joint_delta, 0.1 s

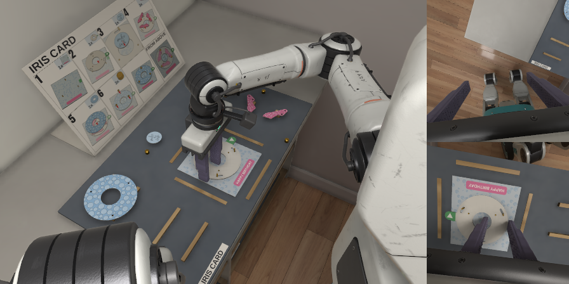R joints -17 79 22 124 -97 99 -121, 320 -418 22, 0 0 -100, 48 88 0, 44. L joints 129 16 -91 93 -52 97 -101, 357 18 270, 0 0 -100, 0 -100 0, 128. Torso joints 294. Base. Camera 292 77 718, 2 -63 -77, -100 -1 -2

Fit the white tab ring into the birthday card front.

R501503497501501497503497 B500500500
